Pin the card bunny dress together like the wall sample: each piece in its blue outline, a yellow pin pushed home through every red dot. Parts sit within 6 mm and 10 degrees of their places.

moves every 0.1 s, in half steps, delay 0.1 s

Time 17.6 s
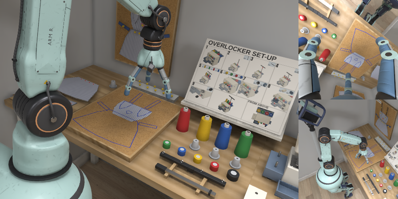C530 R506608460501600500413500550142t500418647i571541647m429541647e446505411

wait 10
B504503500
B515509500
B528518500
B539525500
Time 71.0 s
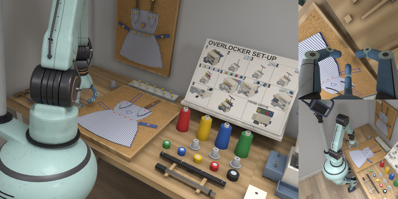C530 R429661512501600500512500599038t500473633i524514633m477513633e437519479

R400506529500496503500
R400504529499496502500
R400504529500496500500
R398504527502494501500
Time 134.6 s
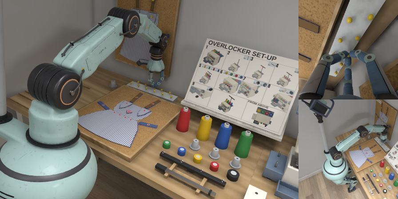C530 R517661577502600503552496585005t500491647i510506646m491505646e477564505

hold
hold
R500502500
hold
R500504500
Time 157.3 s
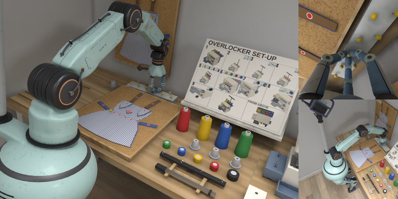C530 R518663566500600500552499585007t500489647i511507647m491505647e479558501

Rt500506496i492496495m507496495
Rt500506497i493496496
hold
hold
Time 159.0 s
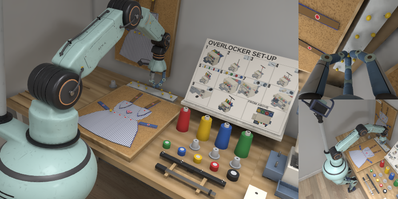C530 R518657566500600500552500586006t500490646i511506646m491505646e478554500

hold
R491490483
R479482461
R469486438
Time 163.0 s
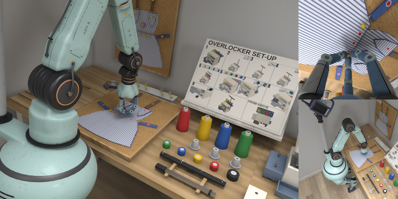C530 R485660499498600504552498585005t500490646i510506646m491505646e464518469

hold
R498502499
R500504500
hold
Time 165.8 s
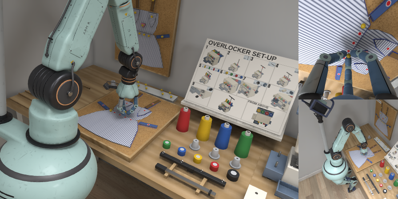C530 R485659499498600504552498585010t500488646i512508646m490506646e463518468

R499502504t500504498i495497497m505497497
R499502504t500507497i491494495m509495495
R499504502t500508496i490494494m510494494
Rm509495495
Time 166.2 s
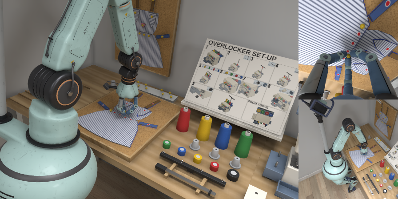C530 R485660500498600504552498585007t500489646i511507645m492505645e464518469

Rt500505498i493496497m506496497
Rt500502499i498499499m502499499
Rt500499500i501500500m500501500
Ri500499500m500500499
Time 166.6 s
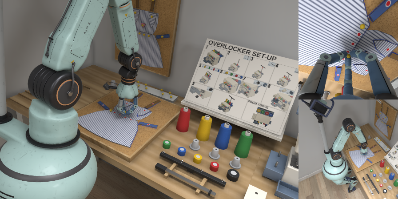C530 R485660500498600504552498585007t500489646i512507646m491505645e464518469

Rt500501500i499499500m501500500
R501500498t500501500m501499500
R501498498
R501496498t500501499i498499499
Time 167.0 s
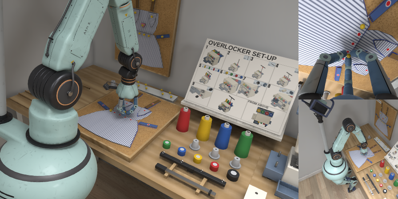C530 R485660499498600504552498585009t500488646i513507646m491506646e464518469

R498494499t500502499m501499499
hold
hold
Ri498499498m502499499
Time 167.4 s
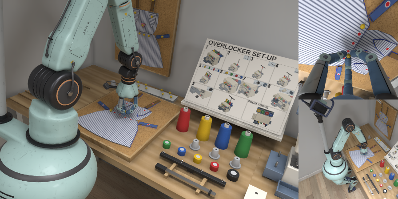C530 R485659499498600504552498585008t500488646i512507646m491505646e463518468

hold
Rt500502499
hold
Ri497498499
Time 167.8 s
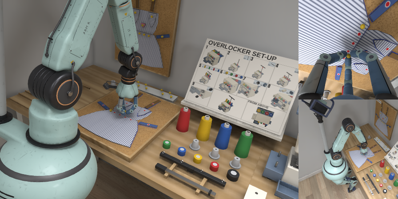C530 R485659499498600504552498585008t500488646i512508645m491505646e463518468

Ri499499499
R500496500t500504498i495497498m506497497
R504488505t500507497i491494496m510494495
R506478515502500501500m509495495
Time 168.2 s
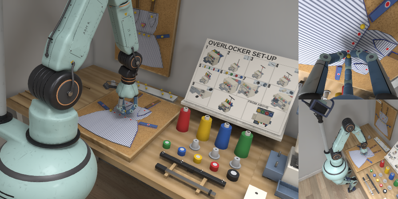C530 R485659499498600504552498585007t500489645i512507645m492505645e463517468

R514476531504500501500t500504498i495497497m505497497
R528482555504500501500
R536492571503500502500
R540500579
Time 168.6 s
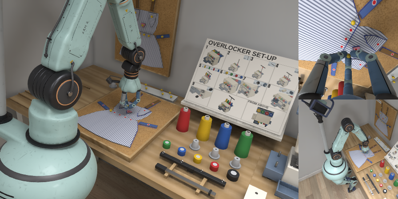C530 R489654508497600506552497585007t500489645i512507645m492505645e464518470

R542502583503500500500
R541504582
R542504580
R542504583
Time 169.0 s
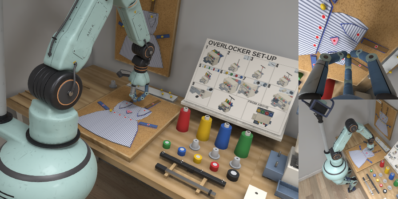C530 R498655526496600507552496585007t500489645i512507645m492505645e469526478

R541504582503500500500
R542504580
R542502580503500500500t500505498i493496497
R542502583t500504498i494496497
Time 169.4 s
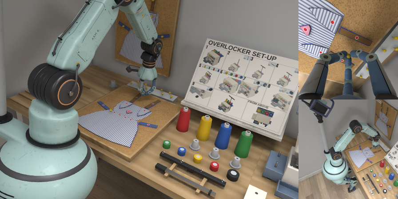C530 R507655544496600508552496585007t500489645i512507645m492505645e474536487

R540506579503500500500
R538510572t500505498i493496497m506496497
R532514560t500506497i492495496m507496496
R526516545503500500500t500505498i493496497m506496497
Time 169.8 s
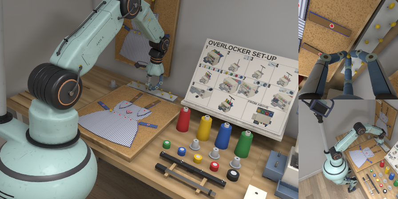C530 R516657561496600508552495585006t500489646i512507645m492505645e478548495

R516512528t500504498i494496497m505497497
R507506510t500505498
Rt500504498i495497497
hold
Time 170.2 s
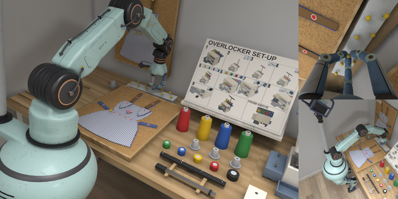C530 R519659566496599509552494585007t500489646i511507645m492505645e480553497

hold
R500502500504500505500
R503502500507500510500
R504502498512500514500
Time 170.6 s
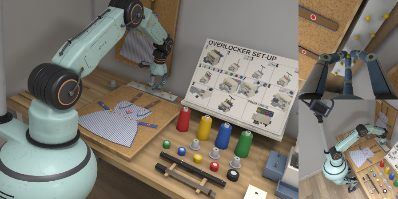C530 R518659566493599511553494585007t500489646i512507645m492504645e481553497

R504504498515500517500
R501506498515498519500
R501506498515498519500i495496497m504498498
R504506498515500519500
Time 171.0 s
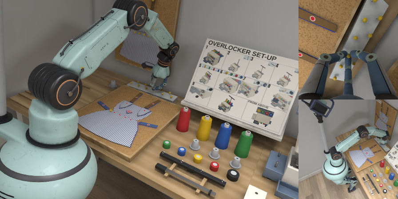C530 R519660566480596521553492585007t500489646i512507645m492505645e486554494

R504504498515500519500
R503504500513500515500
R501504498510500510500
hold
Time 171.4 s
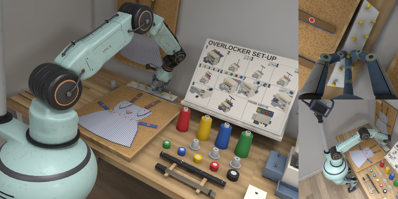C530 R519661565469590530554490584007t500489646i512507645m492505645e490557492

R500500500502500501500
hold
hold
R500504500
R500506500t500503498i495497497
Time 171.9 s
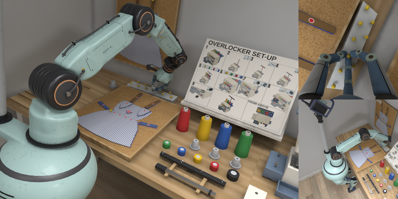C530 R519661566468589532554490584007t500489646i512507645m492505645e490557492

R500504500t500502499i496498498m502499499
R500502500i497498498
hold
hold
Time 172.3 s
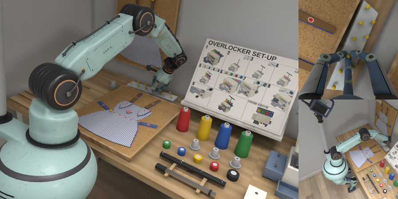C530 R519662566468589532554490584007t500488646i512507645m492505645e490557492

hold
R500502500i496497498
R500504500
R500504500t500503499m503498499
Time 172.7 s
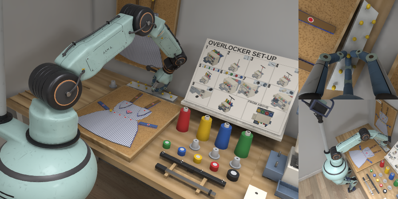C530 R519663565468589532554490584007t500488646i512507645m492505645e490558493

hold
Rm503498498
hold
hold
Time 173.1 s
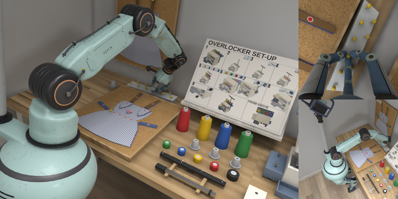C530 R519663565468589532554490584007t500488646i512507645m492505645e490558493

R500498500t500502499i497498498m502499499
R500496500
R500496500495500496500
R500496500492500491500t500503499
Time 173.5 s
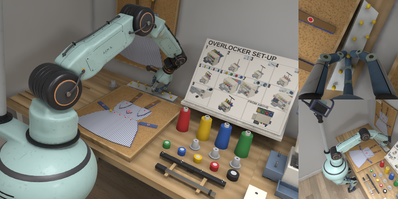C530 R519662565469590530554490584008t500488646i512507645m491505645e490557493

R499494502491500485500i496497498m503498498
R496494502489500481500t500504498i495497498m504498498
R497498500487502480500
R497500500487502480500
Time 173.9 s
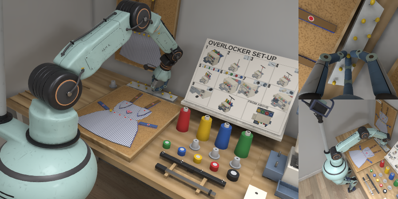C530 R519661565481595523553490584007t500489646i512507645m492505645e485554494

R499500502487500480500m503498499
R496502502487500480500t500503499i496497498
R499502502489502484500
R499500502493502490500
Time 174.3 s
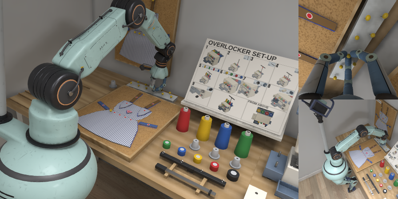C530 R519662566494599515552490585007t500489646i512507645m491505646e481552496

R500500500496500495500t500502499m502499499
Ri497498499
R500500500498500499500t500501499i498499499m501499499
Rm500500499
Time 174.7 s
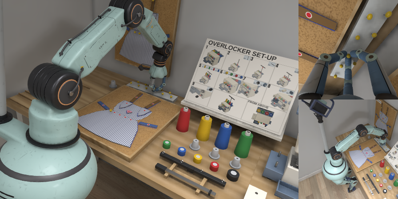C530 R519662566497599513552490585008t500488646i512507645m491505646e480552497

Ri499499499
Rt500502499i497498498m502499499
Rt500505498i494496497m506497497
R497502500t500506497i492495496m508496496
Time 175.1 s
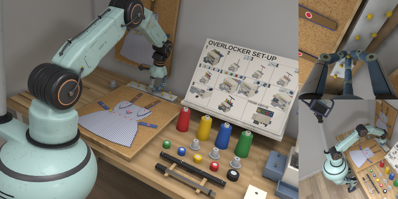C530 R519662566497599513552491585008t500488646i512507645m491505645e480552497

R494502501t500507497i492494496
Rt500506497i493495496
R499502502m506497497
Rt500504498i494496497m505497498
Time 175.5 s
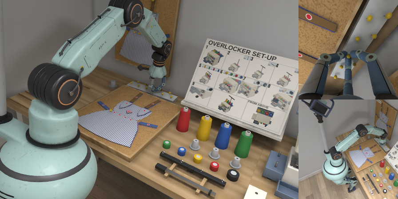C530 R518662566497599513552491585006t500489645i511507645m492505645e480552497

R500500500
Ri495496497m504498498
hold
Rt500503499i496497498
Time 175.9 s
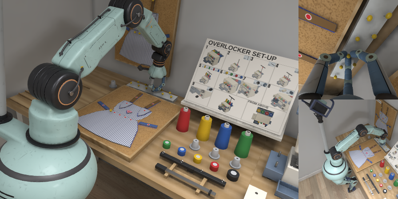C530 R518662566497599513552491585007t500489645i511507645m492505645e480552497

Rm503498498
hold
Ri497497498m502499499
R500502500t500503499
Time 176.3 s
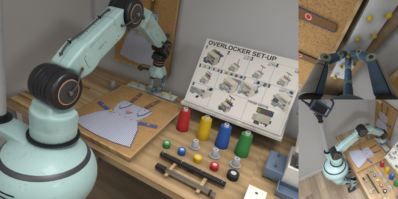C530 R518662566497599513552491585007t500488646i512507645m491504645e480552497

R500504500
Rt500502499i497498499m502500500
Ri498498499m501500500
hold
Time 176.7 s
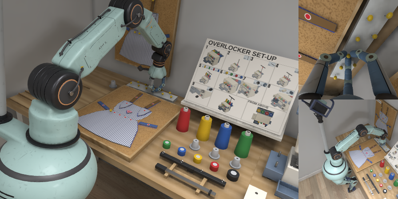C530 R518663566497599513552491585008t500488646i512507645m491505646e480552497

Rt500501500i498499499m500499500
Ri499499499
hold
Rt500501500i500499500m500501500
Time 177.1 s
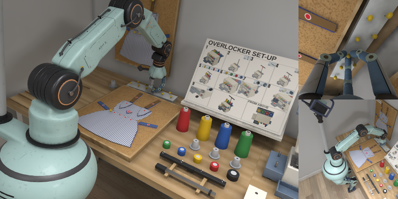C530 R518663566497599513552491585008t500488646i512507645m491505646e480552497

R500502500t500500499
Ri501500500m499501500
R500504500
R500506500t500501500i499500500m501499499
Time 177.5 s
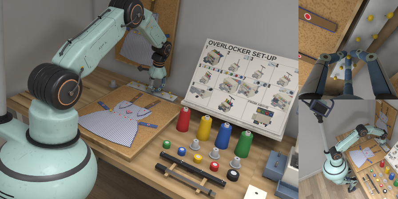C530 R518663566497599513552491585009t500488646i513507645m490506646e480553497

R502506501t500504499i495497498m505497497
R502506501t500506497i491495496m508495495
Rt500499501i501501501m499501501
R500502500t500501500i499500500m501500500
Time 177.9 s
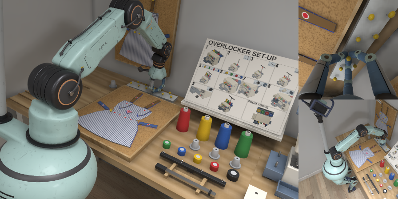C530 R518664566497599513552491585001t500491644i508504644m494504644e480554498

hold
Rt500500499i499500500m500500499
Rt500498500i501500500m499500500
Rt500498501i502501501m498501501
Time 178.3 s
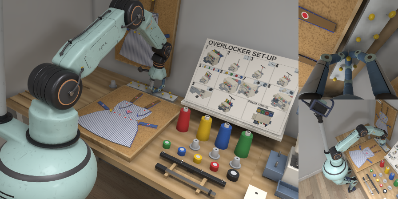C530 R518664566497599513552491585003t500490645i509505645m493504644e480554498

Rt500498501m498501501
Rt500501500i499500500m500499500
Rt500501500i499500500m500499500
R500498500t500501500i500499500m499500500
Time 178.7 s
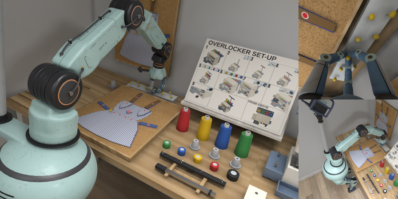C530 R518664566497599513552491585004t500490645i510506645m492504645e480554498

R500494500t500499500i501500500
R500490500i502501501
R498486499t500498501m499501501
R498482496
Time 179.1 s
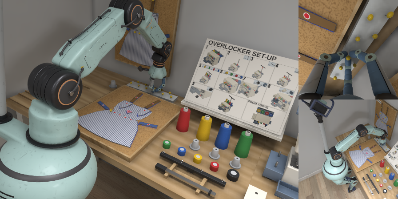C530 R518662566497599513552491585007t500489646i511506646m491505645e480552497

R494484485497500500500t500501500i499500500m501500500
R487490475496500499500t500501500m501500500
R483498469494500498500i500500499
R483498467494500498500t500499500i501500500m499500500
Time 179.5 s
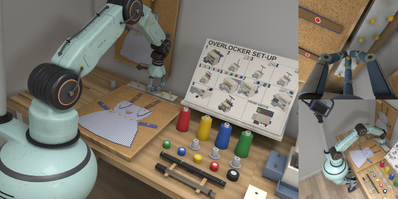C530 R516660561498599511552492585006t500489646i510506646m491505646e478548495

R483500467493500500500
R484500468493500500500
R483500467491500498500m499501500
R482498468492500497500
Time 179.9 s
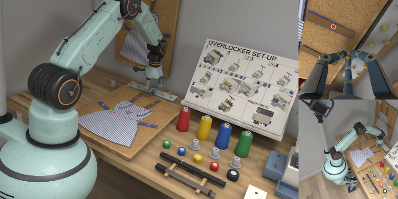C530 R512660554499600505552496585008t500488646i511506646m490505646e476543493

R483500467494500498500t500501500i499500500m501500500
R484500468493500500500t500502499i498499499m502499499
R488504473493500500500m503498499
R489508481m502499499
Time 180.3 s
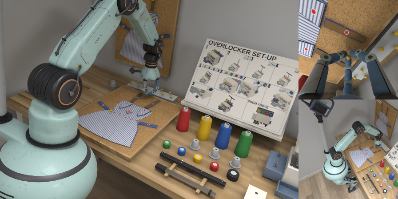C530 R509660547500600501552500585006t500489645i510506645m491505645e474540491

R493504490
Rt500499500i501500500m499500500
R500500500
hold
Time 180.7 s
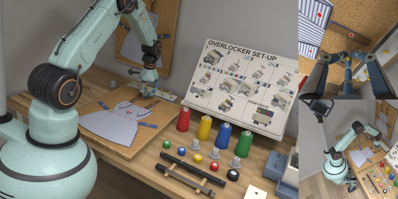C530 R508661545500600500552500585005t500489645i510506645m492505645e474539491

Rt500501500i499499500m501499500
Rt500503499i496498498m504498498
Rt500504499i495497498m505498498
R500508500i497499498m503499498
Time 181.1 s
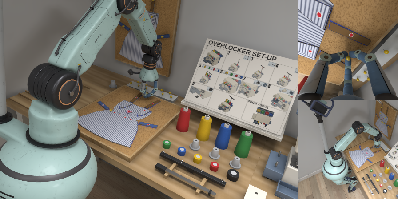C530 R508661545500600500552500585001t500491645i508504644m494504644e474540491

R500514500t500501500i500501500m501500500
R500512500i502501501
R500506500t500498500i502501501m498501501
R498502499t500498501i502501502m498501501
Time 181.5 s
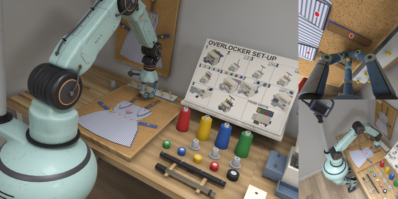C530 R508663545500600500552500585002t500491645i509505644m493504644e474541492

R497500500t500497501i502501501m497501501
R496498499i502501501
R496498499m498501501
R496500499
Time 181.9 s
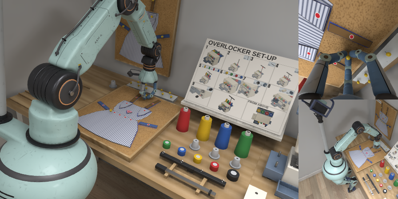C530 R507663545500600500552500585007t500488646i511506646m491505645e474540492

R496500499
R496500499
R496500499
hold
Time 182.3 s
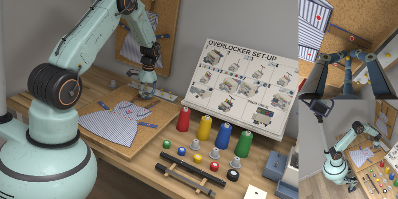C530 R506663545500600500552500585008t500488646i511506646m490506646e473540492

hold
hold
R500498500
R500496500
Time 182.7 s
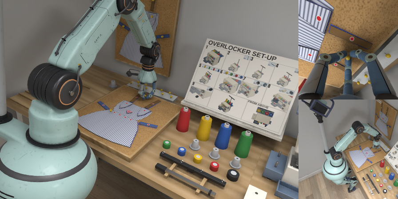C530 R506663545500600500552500585008t500488646i511506646m490506646e473540491

R500494500
R500492500
R500492500
R500494500
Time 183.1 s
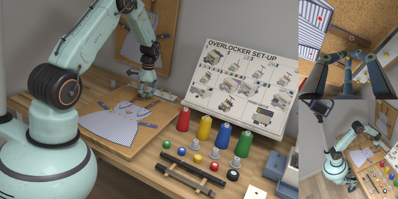C530 R506661545500600500552500585008t500488646i511506646m490506646e473539491

R500496500
hold
hold
hold
R500500500495500496500
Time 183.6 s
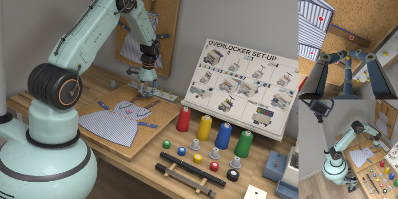C530 R506661545500600500552500585008t500488646i511506646m490506646e473539491

R500500500492500494500
R499500502492500491500
R498500503490500490500
R498498503489500489500
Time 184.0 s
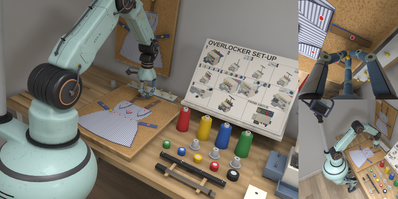C530 R506661545505600495552502585008t500488646i511506646m490506646e471540493

R499498502489500489500
R499498502489500489500
R499500504489500489500
R499500504487500487500
